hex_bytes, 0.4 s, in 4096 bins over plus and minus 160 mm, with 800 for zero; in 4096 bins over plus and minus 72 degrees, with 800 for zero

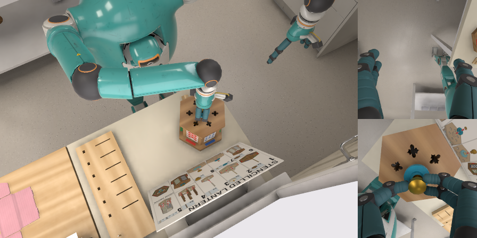R 58 827 360, 0 100 0, -17 0 -99, 21, tips 0 -21 129, 12 17 130, -12 17 130. L 362 777 555, 0 100 0, -88 0 -47, 126, tips 0 75 145, 12 -74 147, -12 -74 147. Base. Camera 1885, -3 93 36, 100 3 0

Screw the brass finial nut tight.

80480180380280CD7EF53800800800800800800800800800800800800800800800000800800800800800800800800800800800800
